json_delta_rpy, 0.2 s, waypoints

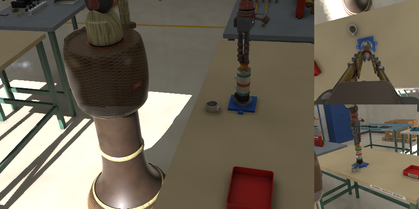R 586 292 253, 0 0 -100, -25 97 0, 30. Base. Camera 1309 -980 978, -59 59 -55, 74 66 -9

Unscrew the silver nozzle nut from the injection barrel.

{"arm": {"position": {"x": 0.3, "y": -0.4, "z": -1.0}, "rotation": {"roll": -0.1, "pitch": 0.1, "yaw": -8.0}, "grip": 0.30}, "base": {"forward": 0.4, "left": -0.3, "turn_left": 0.0}}
